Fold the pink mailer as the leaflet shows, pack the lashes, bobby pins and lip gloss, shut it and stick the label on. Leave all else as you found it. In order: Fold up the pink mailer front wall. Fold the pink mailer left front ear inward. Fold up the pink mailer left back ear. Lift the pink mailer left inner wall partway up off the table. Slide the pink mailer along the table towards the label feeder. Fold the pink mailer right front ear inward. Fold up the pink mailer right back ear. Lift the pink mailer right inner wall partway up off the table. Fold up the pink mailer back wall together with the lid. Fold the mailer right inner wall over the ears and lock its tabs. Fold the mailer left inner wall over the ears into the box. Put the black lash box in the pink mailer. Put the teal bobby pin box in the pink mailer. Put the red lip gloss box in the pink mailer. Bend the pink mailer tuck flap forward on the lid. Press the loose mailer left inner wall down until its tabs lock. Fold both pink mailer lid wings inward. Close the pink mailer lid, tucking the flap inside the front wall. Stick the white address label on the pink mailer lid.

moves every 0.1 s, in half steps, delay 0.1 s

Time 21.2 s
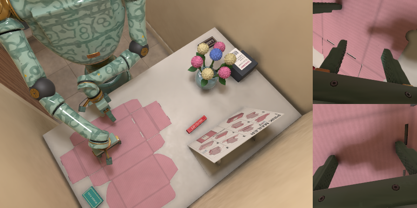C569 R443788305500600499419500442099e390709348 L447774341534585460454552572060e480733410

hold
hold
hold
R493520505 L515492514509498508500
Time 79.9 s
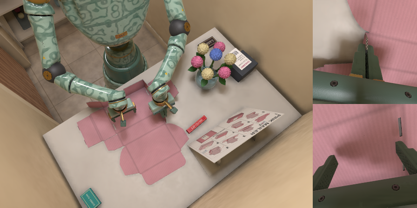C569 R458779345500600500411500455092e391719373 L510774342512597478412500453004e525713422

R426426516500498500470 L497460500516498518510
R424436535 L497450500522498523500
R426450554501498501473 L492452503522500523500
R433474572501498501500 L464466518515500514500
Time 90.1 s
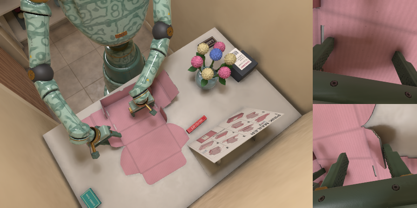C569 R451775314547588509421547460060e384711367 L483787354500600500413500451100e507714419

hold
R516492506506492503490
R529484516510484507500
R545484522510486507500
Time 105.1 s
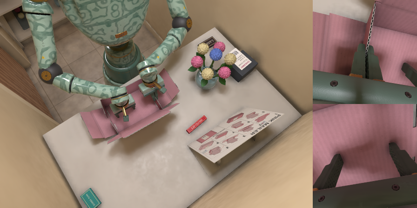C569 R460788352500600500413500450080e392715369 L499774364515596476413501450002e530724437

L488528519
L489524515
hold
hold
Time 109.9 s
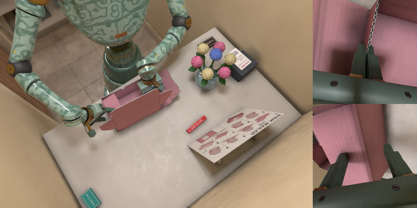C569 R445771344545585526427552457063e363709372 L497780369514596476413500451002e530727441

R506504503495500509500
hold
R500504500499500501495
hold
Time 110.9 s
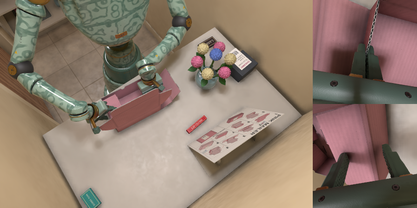C569 R446771344542587524425549456058e364709371 L497780369514596476413500451002e530727441

R496504504482504516500
R496504504484504515500 L497504503
R497504503490502510500 L495468506
L495430509504504501500
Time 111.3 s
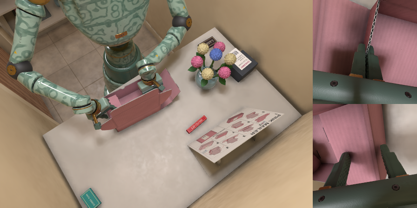C569 R446771345535593514420537454052e363708371 L497780369513596476413500451002e530727441

L493428505506512500500
R497504500499500501500 L497458506507524498500
L499482501508532497500e515482484
L501490501510536495509
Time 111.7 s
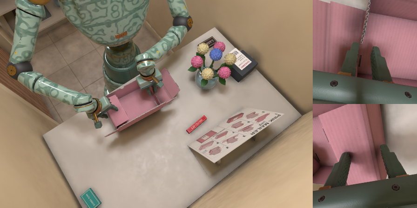C569 R446771345533593512419535453052e363708371 L495768370511597479409502459022e531725440

L500492500510536495500
L499494501508536497507
L499494501508536497500
L500494503508536497508
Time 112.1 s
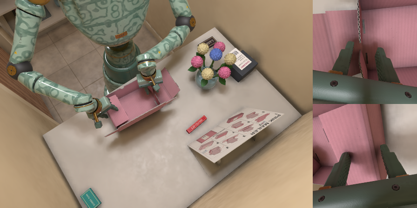C569 R446771345533593512419535453052e363708371 L496767370510598482402507484038e534722437

L501494501508536497500
L500496500508536497508
L499494501508536500500
L497494503508536500508
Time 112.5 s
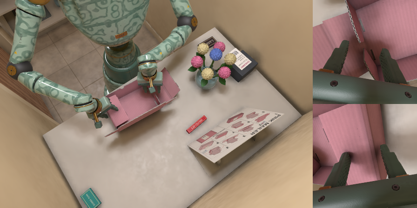C569 R446771345533593512419535453052e363708371 L496765370508599486401509510054e535720435

L500494503507536498500
L501494501507536498507
L501494501507536498500
L500494503506536500508
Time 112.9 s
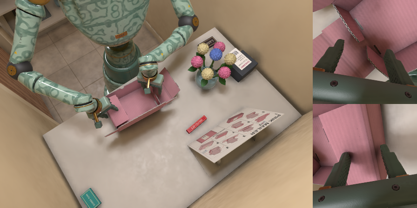C569 R446771345533593512419535453052e363708371 L495764371505599490407509536069e536718433

L499496504507536501500
L500496506507536501508
L500498506506536500500
L500498506506536500507
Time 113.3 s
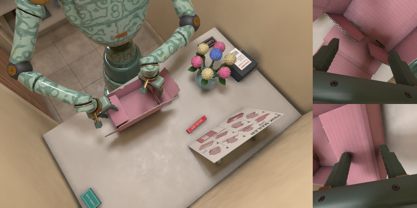C569 R446771345533593512419535453052e363708371 L495763371503600494420506560085e537716432

L500500506507536501500
L500500506506538503508
L500500506506536503500
L500500506504534501500
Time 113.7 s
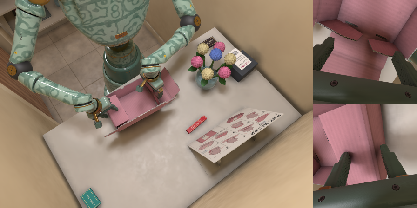C569 R446771345533593512419535453052e363708371 L496763373501600498441502581100e538715431

L500500503501522501500
hold
hold
hold
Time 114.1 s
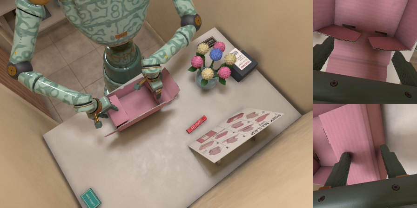C569 R446771345533593512419535453052e363708371 L496763373500600499452500588100e539715431

hold
hold
L500500503
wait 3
L500512500500498500500
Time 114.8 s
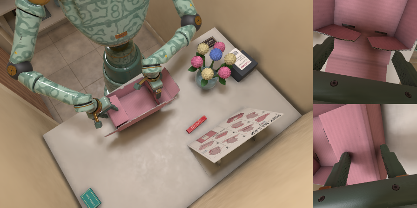C569 R446771345533593512419535453052e363708371 L496764373500600499452500588100e539715431

L501524501500496500500e489514509
L501528501e488516510
L499524501e490514507
L500520500500500500500
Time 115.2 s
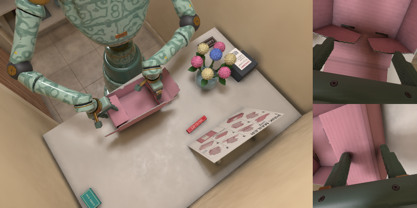C569 R446771345533593512419535453052e363708371 L496767373500600500451500587100e537717433

L500518500500500500475
L501522501
L500522503503500500463
L500516503
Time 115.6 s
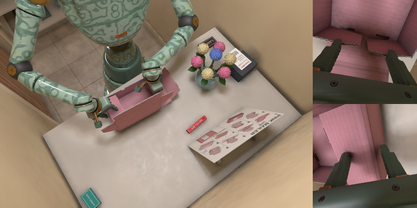C569 R446771346533594512419535453052e363708371 L496770373500600499451501587074e536718433

hold
hold
R503510500503498500500
R506518500501498501504
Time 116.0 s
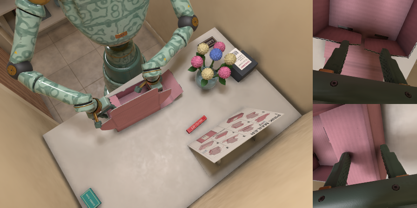C569 R446771345533594512419535453052e363708371 L496771373500600500451500587054e536718433

R504524498490500507500
R500524497475502515496
R498526496465502517500
R496528496464504516493
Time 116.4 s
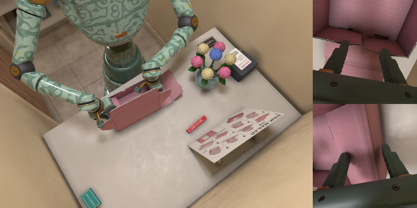C569 R446775345529596506417528451053e365710371 L496771373500600500451500587054e536718433

R493528496464506513500
R491522495462508511491
R490516496464508513500
R490510493465508511488
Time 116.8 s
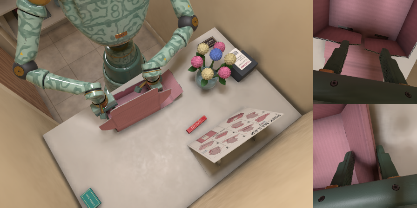C569 R445780345519596480414506450038e366714375 L496771373500600500451500587054e536718433

R491504489472504495500
R495504490478498480490
R495512490478496477490
R500522494478496482494
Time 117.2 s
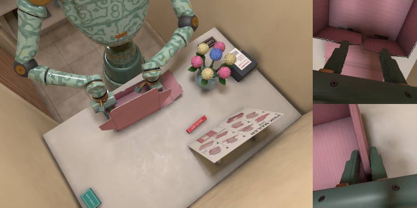C569 R443782343523588458413499452016e361717380 L496771373500600500451500587054e536718433

R500522497480498489496
R500522500486500492500
hold
R497518503497500497486
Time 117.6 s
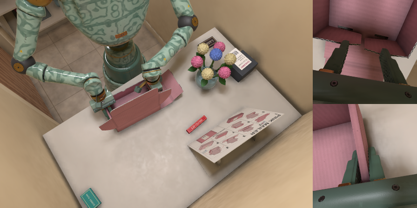C569 R443784342529581448413500451014e359718383 L496771373500600500451500587054e536718433

hold
hold
hold
hold
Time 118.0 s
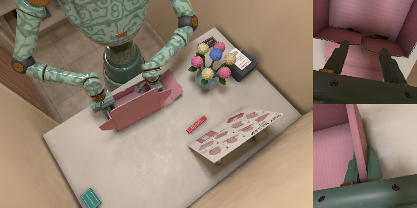C569 R443784342529581448413500451009e359718383 L496771373500600500451500587054e536718433

L501510501
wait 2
R502522504
R502528504
R502530504
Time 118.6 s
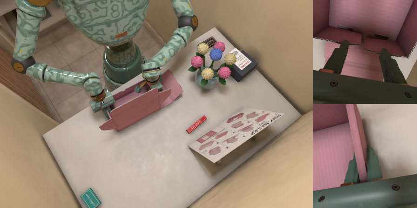C569 R443784342528581448413499451009e359718383 L496771373500600500451500587054e536718433

R502534504497498497506
hold
R500534506497500497510
R502530504496500496503
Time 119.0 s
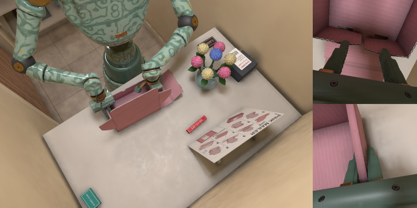C569 R443784342528581449413499451018e359718383 L496771373500600500451500587054e536718433

hold
hold
hold
hold
R501526501491502495487
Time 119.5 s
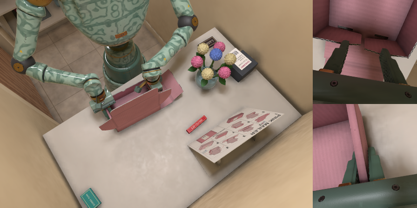C569 R443785342529582451413500450013e359718383 L496771373500600500451500587053e536718433

hold
hold
hold
hold
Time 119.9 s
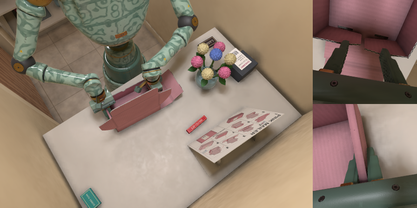C569 R443785342528582450413499451009e360718383 L496771373500600500451500587053e536718433

hold
R503526503493500493510
R503526503493500493505
hold
R501526501
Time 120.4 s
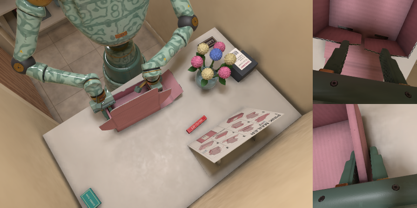C569 R443785342528582451413500450014e359718383 L496771373500600500451500587053e536718433

hold
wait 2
R500518500
R500512500
R500510500
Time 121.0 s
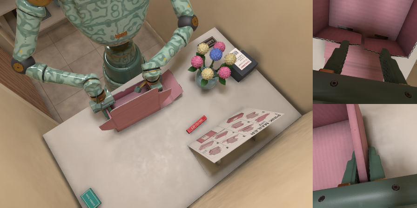C569 R443785342529582451413501450014e359718383 L496771373500600500451500587053e536718433

R501512501490502496495
R501512501493502496500
hold
hold
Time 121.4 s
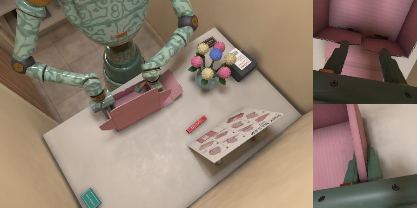C569 R443784342529581449413500450010e359718383 L496771373500600500451500587053e536718433

hold
hold
R502504504496500496497 L501492501
R502498504 L501474501
R500496500 L502458504
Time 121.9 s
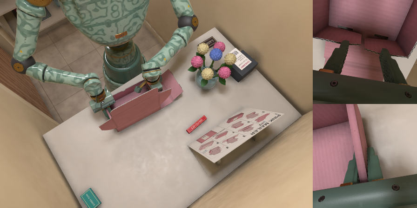C569 R443784343529581450413500451009e359718383 L496770374500600500451500587054e536718433

L499454510499498501512
R497498492497496497500e495490493 L492464514495490509500
R495500485499492499500e494482486 L485478513491482516512
R494500480499488499500 L481490512492480517500
